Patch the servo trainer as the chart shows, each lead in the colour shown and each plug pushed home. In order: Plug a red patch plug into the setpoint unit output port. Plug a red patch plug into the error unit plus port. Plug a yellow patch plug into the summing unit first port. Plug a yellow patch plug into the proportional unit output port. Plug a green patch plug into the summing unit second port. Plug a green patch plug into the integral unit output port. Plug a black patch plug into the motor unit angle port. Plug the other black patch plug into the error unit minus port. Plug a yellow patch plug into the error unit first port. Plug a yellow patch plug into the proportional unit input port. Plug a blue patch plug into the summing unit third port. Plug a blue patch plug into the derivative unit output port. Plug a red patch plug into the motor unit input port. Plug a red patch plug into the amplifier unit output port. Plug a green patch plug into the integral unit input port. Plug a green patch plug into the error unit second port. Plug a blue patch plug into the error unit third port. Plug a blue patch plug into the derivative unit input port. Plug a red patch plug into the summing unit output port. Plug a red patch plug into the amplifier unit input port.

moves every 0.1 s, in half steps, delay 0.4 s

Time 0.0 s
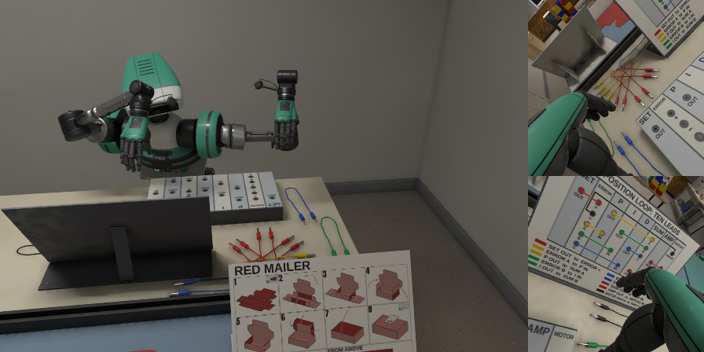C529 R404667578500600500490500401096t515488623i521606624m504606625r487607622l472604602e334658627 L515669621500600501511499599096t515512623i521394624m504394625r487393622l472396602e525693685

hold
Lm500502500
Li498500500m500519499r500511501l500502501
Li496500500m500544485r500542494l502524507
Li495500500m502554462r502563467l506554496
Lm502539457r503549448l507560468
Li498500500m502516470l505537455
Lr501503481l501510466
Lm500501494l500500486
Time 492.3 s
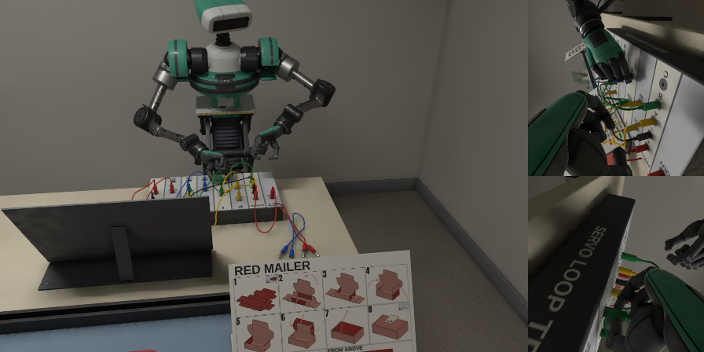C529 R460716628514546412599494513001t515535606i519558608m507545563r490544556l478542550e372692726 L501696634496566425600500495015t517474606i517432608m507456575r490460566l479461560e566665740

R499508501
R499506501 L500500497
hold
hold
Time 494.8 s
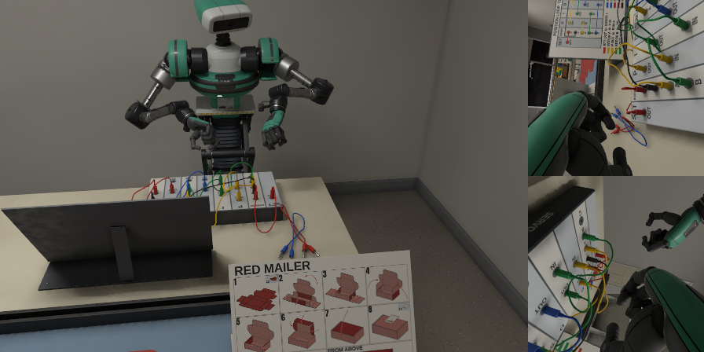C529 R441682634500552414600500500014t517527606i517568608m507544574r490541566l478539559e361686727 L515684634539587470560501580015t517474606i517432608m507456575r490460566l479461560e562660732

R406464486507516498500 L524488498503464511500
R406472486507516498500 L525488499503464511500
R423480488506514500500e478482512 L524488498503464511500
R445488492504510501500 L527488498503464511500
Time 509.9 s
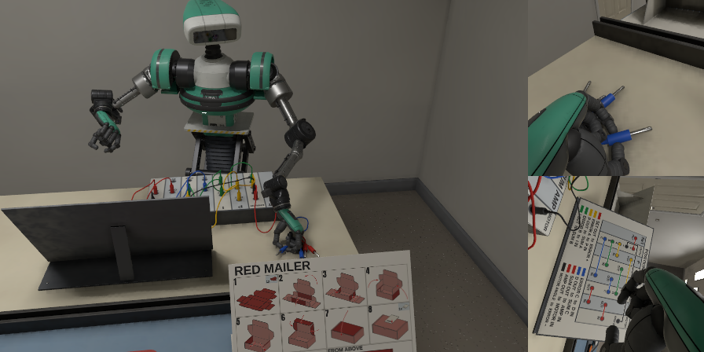C529 R365666590462559428588500453018t517524606i517570608m507544574r490540566l478539560e335674702 L517735547470586459413493549004t517467607i518441608m507456574r490460566l479461560e536681660

L500482500500502497500t502483490m500500497r500500497l501500497
L500464500501506490500t501487493i502512494m500500497r500500497l500500498
L500446500502514486500t501491496i502508496m500500497r500500497l500500498e520476494
L497432503508524483500t501492496i501508496m500500497r500499497l500500498e525468491
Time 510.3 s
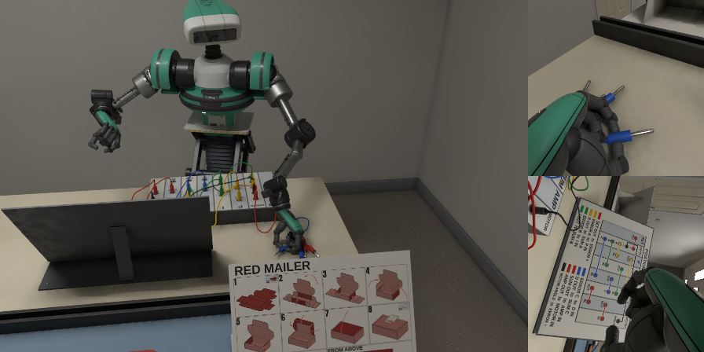C529 R365666590462559429588500453018t517524606i517570608m507544574r490540566l478539560e335674702 L517735547470586459413493549001t517466606i521443607m506456571r490460564l479461558e536681660

L497422503514528483500t501492496m500500497l500499498e524464487
L493416504517530485500t501491495m500500497r500499498l500499498e518462484
L490412505517532485500t501489494i502510495r500499498
L490412507516532483500t501491495i502508496m500499498l500499499
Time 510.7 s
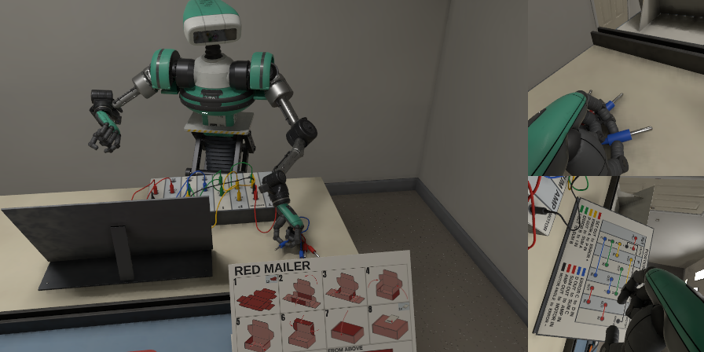C529 R365666590462559428588500453018t517524606i517570608m507544574r490540566l478539560e335674702 L517729547473588462415498553001t517466606i520443607m506456567r490460560l479461554e539679659

L489414509516532483500t501492496r499499499l500499499
L489414509516532483500r499499499l500499499
L488414510514532483500r500498499
L488414510512532481500
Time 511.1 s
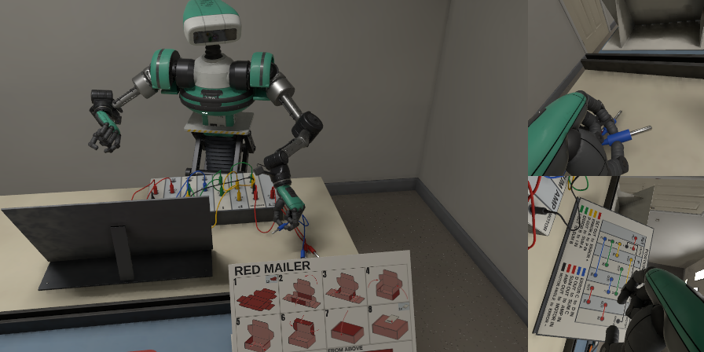C529 R365666589462559428588500453018t517524606i517570608m507544574r490540566l478539560e335674702 L516712549478595476429501570001t517466606i519443607m506456564r490459557l478459552e543671656

L488412510511532480500r500499500
L486414509509532479500
L487414507508532477500e491452480
L489414509508532477500
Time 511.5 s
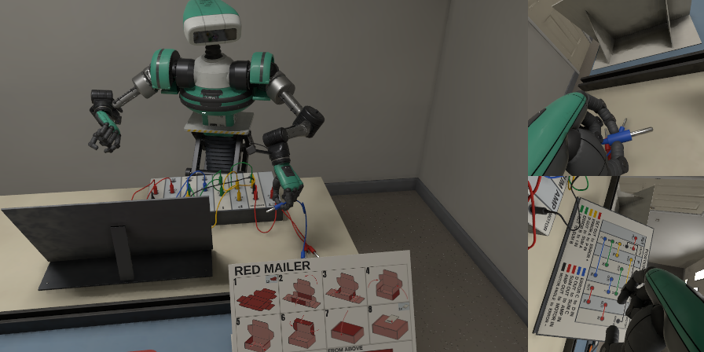C529 R365666590462559429588500453018t517524606i517570608m507544574r490540566l478539560e335674702 L514694551487599492447500585002t517466606i520443608m506455563r490458556l478458551e543663652

L492414506506530479500
L493416504504530479500
L494424503502532477500
L497438503502532477500
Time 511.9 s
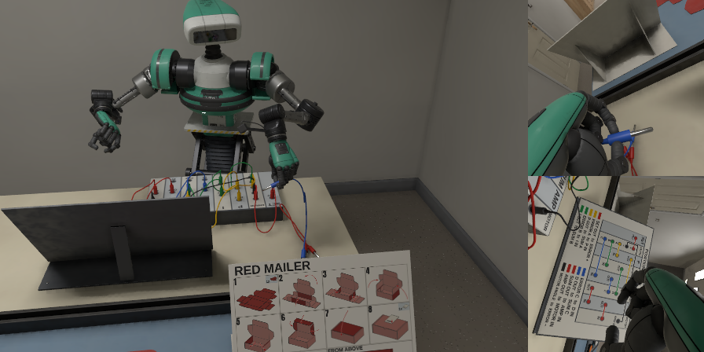C529 R365666590462559429588500453018t517524606i517570608m507544574r490540566l478539560e335674702 L512676553502600500468500595002t517466606i520443608m506455563r490457556l478458551e541654648

L497452500501532476500
L500458500498532476500
R511498500500498500500 L500462500497530477500
R531492502500492500500 L499464501495530479500
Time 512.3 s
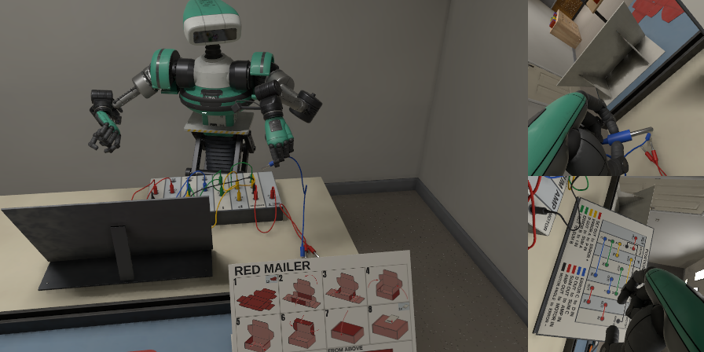C529 R365666590462559429588500453018t517524606i517570608m507544574r490540566l478539560e335674702 L511658554519598501491500600002t517466606i520443608m506455563r490457556l478458551e539645645

R558486503497486500500 L499464501494532478500
R582484503497480500500 L501464501494532478500
R596482503496476499500 L500464500492530479500
R600480501496474499500 L500464500491530480500
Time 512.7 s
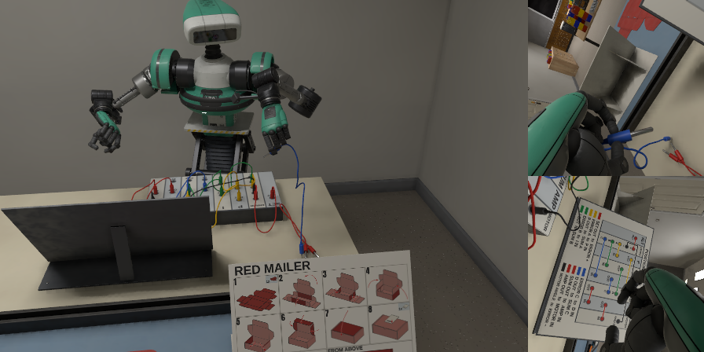C529 R366666589462559428589500454018t517524606i517570608m507544574r490540566l478539560e335674702 L511649554535594495514500599002t517466606i520443608m506455563r490457556l478458551e538641644

R602480500496472499500 L500464500489530479500
R602482500496472499500 L500464500488532481500
R599484500496470499500 L500462503488532481500e522488512
R599484500496470499500 L499456504487530482500t501491495
